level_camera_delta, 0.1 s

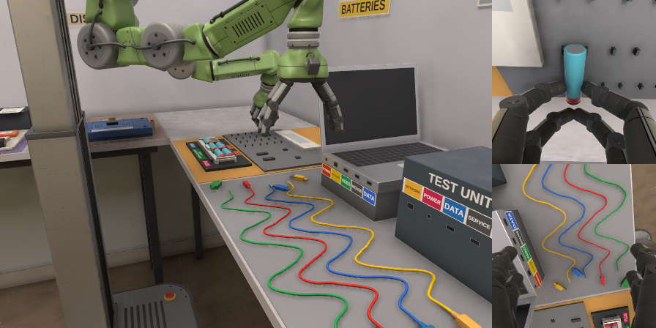R 105 171 720, 0 100 0, -99 0 -12, 126, tips 18 -74 147, 18 74 147, -18 74 147, -18 -74 147. L 57 316 1391, -13 91 38, -94 0 -33, 14, tips 18 14 146, 18 -16 146, -18 -5 146, -18 6 146. Base. Camera 356, 0 33 95, 100 1 0

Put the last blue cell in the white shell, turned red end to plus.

R500500500i500500500m500500500 L495482495495510504486t500489496i500517494m500515493r500485493 B500500500
